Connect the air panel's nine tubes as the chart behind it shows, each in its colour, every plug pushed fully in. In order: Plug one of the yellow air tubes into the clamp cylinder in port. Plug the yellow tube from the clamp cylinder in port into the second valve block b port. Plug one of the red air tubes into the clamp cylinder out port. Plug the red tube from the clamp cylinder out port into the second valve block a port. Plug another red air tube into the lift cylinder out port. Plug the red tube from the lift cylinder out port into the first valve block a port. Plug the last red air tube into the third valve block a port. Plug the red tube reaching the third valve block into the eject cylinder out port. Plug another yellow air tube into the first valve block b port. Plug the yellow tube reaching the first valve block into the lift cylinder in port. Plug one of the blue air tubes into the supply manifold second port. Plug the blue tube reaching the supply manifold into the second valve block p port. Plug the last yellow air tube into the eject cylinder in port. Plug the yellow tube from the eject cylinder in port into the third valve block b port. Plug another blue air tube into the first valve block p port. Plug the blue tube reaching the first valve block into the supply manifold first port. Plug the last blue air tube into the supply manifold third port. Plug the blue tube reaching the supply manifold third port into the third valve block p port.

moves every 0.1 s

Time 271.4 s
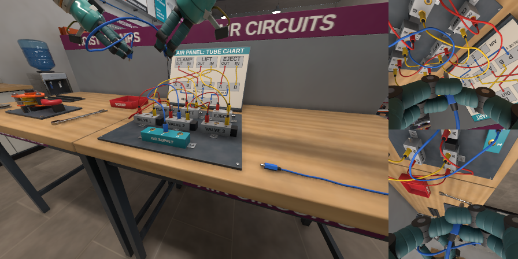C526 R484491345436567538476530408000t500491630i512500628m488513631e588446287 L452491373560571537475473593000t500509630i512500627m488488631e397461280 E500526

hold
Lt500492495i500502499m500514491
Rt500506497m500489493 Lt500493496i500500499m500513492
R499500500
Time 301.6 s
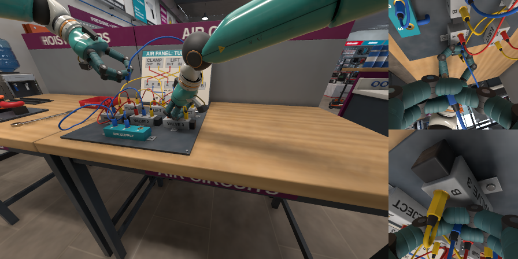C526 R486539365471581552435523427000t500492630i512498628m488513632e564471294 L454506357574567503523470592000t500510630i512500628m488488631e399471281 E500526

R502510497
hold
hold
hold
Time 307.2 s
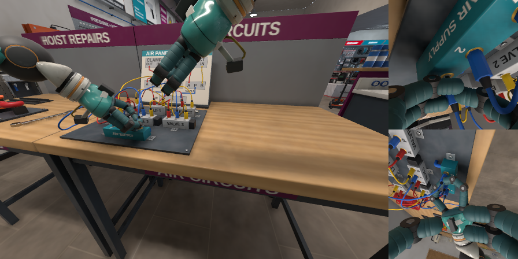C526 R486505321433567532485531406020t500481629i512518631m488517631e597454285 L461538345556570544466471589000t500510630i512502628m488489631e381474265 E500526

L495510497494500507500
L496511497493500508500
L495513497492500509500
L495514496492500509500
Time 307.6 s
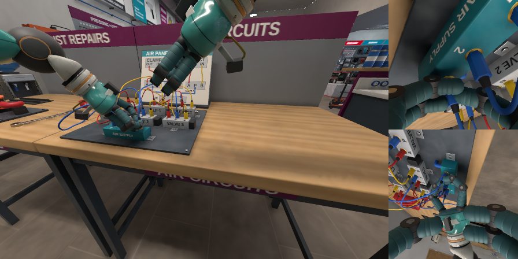C526 R486505321433567532485531406020t500481629i512518631m488518631e597454285 L460539345548579538469475592000t500510630i512502628m488488631e384472269 E500526

L495514496494500507500
Lt500482486m500518490
hold
hold
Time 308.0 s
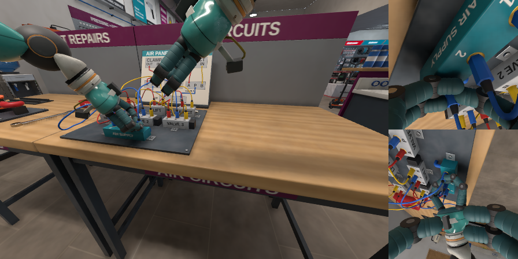C526 R486505321433567532485531406020t500481629i512518631m488517631e597454285 L460540345545582536469477592000t500510630i512502628m488488631e385471270 E500526

hold
L497507497t500485489m500515492
L498505498t500494496i500502498m500506497e502497502
L499503499t500501500i500499500m500499500
L499501500t500502500i500498500m500498500
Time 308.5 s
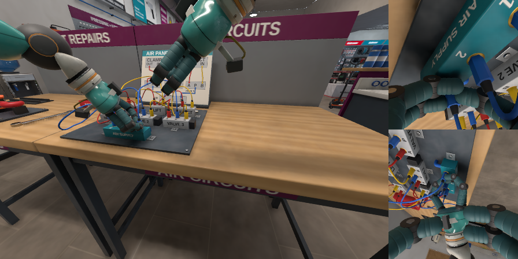C526 R486505321433567532485531406020t500481629i512518631m488518631e597454285 L460540344544583535470477593000t500511630i512501628m488487632e386470271 E500526

L501500500t500503500i500496500m500497500
R500499500500499500500 L502498501t500504500i500495500m500496500
R501493500 L501496501t500510500i500484502m500492499
R504486499500499499500 L500494500500500499500t500510499i500485502m500495499
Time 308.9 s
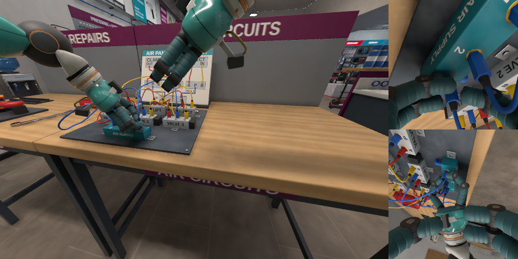C526 R487503321433567532486531406020t500481629i512518631m488518631e598453284 L460539345544583535470478593015t500518630i512491629m488481631e386470271 E500526

R513482495499498497500 L498489498501500499500t500504499i500488502m500499499
R523484492498497494500 L496484496501500499500
R534489489497495492500 L493477494t500498500i500497501m500502500
R540496485497493490500 L490472492
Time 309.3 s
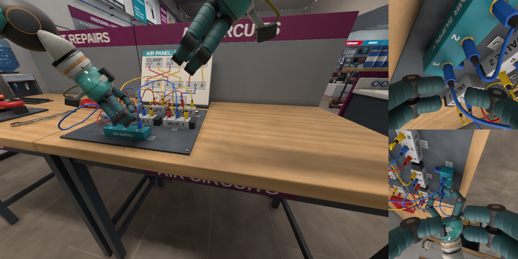C526 R499497317438574526495529405020t500481629i512518631m488517631e604447279 L458530343545582536469477592020t500520629i512483630m488482631e383466268 E500526

R543498485497493489500e524489479 L489466491
R544499485497493489500e523490478 L489462490
R544499485497492489500 L489461487499503501500
R544499484496492489500 L490465483498506503500
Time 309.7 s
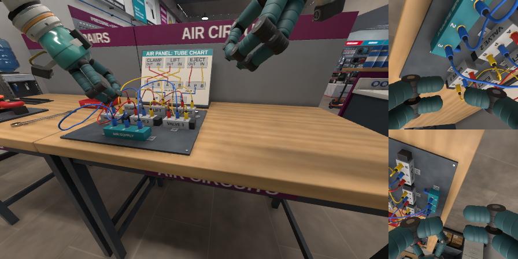C526 R518497311448584517510526404020t500481629i512518631m488517631e615443270 L453514338545583534472477593020t500519629i512482630m488482631e379458262 E500526

R544499484496493489500 L491471475498510506500
R544499485497493489500 L490479466497514509500
R543499485497493488500 L490483460496518511500
R543499485497493488500 L490485458495519512500
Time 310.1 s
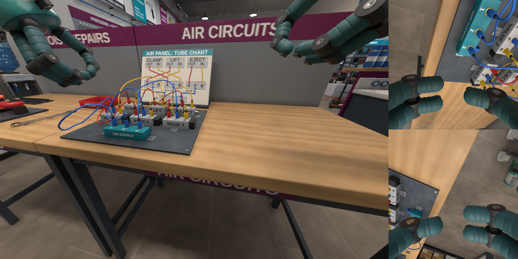C526 R538496304462592509524519405020t500481629i512518631m488517631e623442260 L448504322539590521497479598020t500519629i512482630m488482631e375452255 E500526

R543499485497493489500 L490486458495519513500
R544499485497493489500 L490486457495520513500e497486489
R542498486497493489500e510494479 L490487458495520512500e498486490
R539498487497494490500 L491488460495518512500
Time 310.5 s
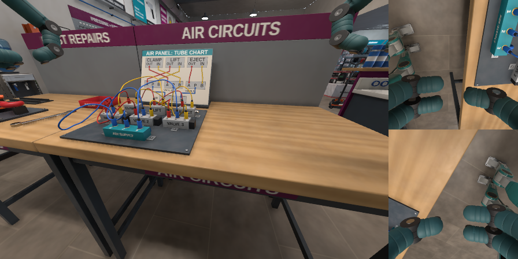C526 R555496298475597503535512407020t500481629i512518631m488517631e628440250 L444499305527596507524486596020t500519629i512482630m488482631e374446250 E500526

R529499490498496492500 L493490469496514510500
R518501494498497495500 L495494479497510506500
R508501498499498497500 L497498489498505503500
R502500500
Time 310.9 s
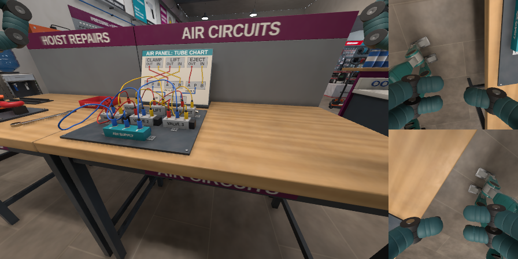C526 R564495295483598500541507409020t500481629i512518631m488517631e630440246 L441496295517598500540493591020t500519629i512482630m488482631e373443248 E500526

hold
hold
hold
hold
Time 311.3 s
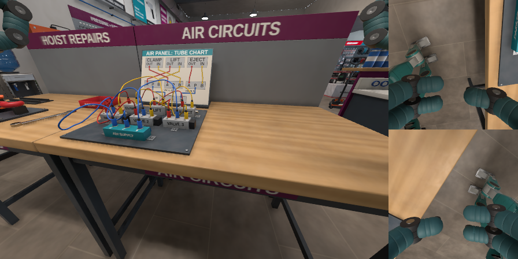C526 R564495295483599500541507409020t500481629i512518631m488517631e630440246 L441496295517598499540493591020t500519629i512482630m488482631e373444248 E500526

hold
hold
hold
